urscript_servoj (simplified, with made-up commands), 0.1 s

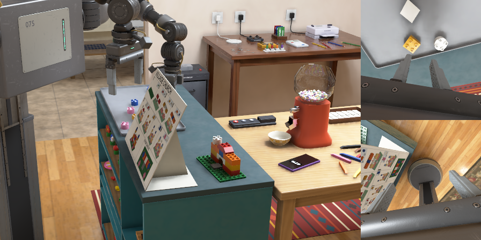R joints 141 -1 -131 108 -36 38 -161, 455 -38 363, 0 0 -100, 0 -100 0, 110. L joints 90 105 -116 112 -66 -9 112, 210 616 84, 0 -1 -100, -30 95 -1, 38. Torso joints 775. Base. Camera 1295 -1184 803, -47 81 -36, 86 51 2
right: servoj([2.4660, -0.0250, -2.2818, 1.8821, -0.6226, 0.6603, -2.8115])
right: rq_move(0)
left: servoj([1.5704, 1.8303, -2.0178, 1.9526, -1.1543, -0.1551, 1.9621])
left: rq_move(166)
set_torso([0.775])
set_base([0.000, 0.000, 0.0000])

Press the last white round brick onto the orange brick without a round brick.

right: servoj([2.4650, -0.0257, -2.2829, 1.8805, -0.6227, 0.6604, -2.8126])
left: servoj([1.5457, 1.8955, -2.0446, 1.8947, -1.0943, -0.1429, 1.9036])
set_base([0.000, 0.000, -0.0003])
